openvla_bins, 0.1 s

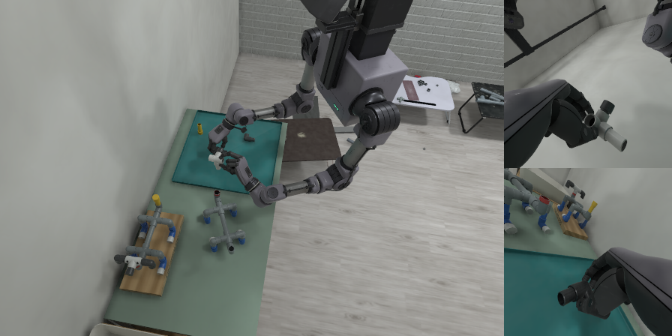R -173 -87 1675, -16 67 73, -77 39 -52, 26, tips 15 23 124, 22 67 126, 5 62 125, -11 40 59, -27 38 54. L -118 -29 1355, -93 -24 26, -12 91 40, 20, tips 15 -28 124, 22 -65 125, 5 -62 125, -12 -43 56, -28 -40 50. Base. Camera 1428, 3 -57 -82

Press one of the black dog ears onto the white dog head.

127 140 109 106 121 125 32 128 128 128 128 128 128 128 128 128 128 128 128 128 128 128 130 124 124 123 117 131 15 128 128 128 128 128 128 128 128 128 128 128 128 128 128 128 128 128 128
